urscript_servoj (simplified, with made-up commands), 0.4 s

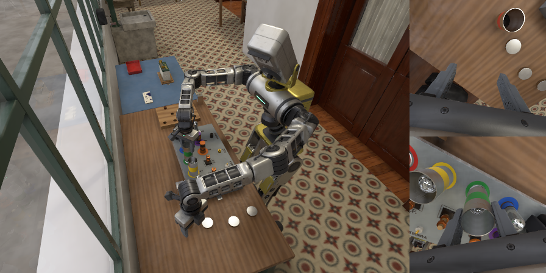R joints 90 19 -92 85 -89 88 30, 471 -44 154, -1 0 -100, 59 -80 0, 45. L joints 104 33 -121 42 -65 84 -59, 592 363 193, 0 0 -100, -90 -44 0, 68. Torso joints 437. Base. Camera 697 768 1020, -27 -68 -69, -92 38 -2
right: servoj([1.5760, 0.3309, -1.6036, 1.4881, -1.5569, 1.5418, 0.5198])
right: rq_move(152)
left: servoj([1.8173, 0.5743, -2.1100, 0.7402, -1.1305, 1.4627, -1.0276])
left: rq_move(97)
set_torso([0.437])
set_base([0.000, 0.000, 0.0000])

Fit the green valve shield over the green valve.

right: servoj([1.5429, 0.3296, -1.6236, 1.4851, -1.5867, 1.5075, 0.5199])
right: rq_move(175)
